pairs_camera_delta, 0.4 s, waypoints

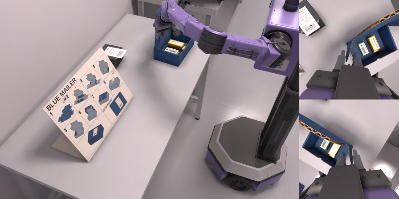R 162 -511 1711, -40 72 57, -26 -69 68, 26. L 54 -337 1545, -18 37 91, 89 -33 31, 26. Base. Camera 1060, 0 -70 -72

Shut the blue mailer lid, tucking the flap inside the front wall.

R: position x=+10 y=-50 z=-21 rotation rx=-6.1 ry=-9.9 rz=-0.8 grip=-3 | L: position x=-9 y=-20 z=-52 rotation rx=+8.9 ry=+5.6 rz=+5.0 grip=-2 | base forward=+0 left=+0 turn_left=+0.0
